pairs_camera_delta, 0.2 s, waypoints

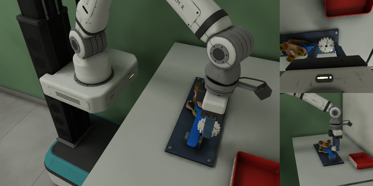R 177 80 627, 1 76 65, -40 60 -70, 54. Base. Camera 562, -1 -76 -65

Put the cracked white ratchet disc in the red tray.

position x=+38 y=+33 z=-39 rotation rx=-0.5 ry=-0.4 rz=-0.3 grip=-10 | base forward=+0 left=+0 turn_left=+0.0
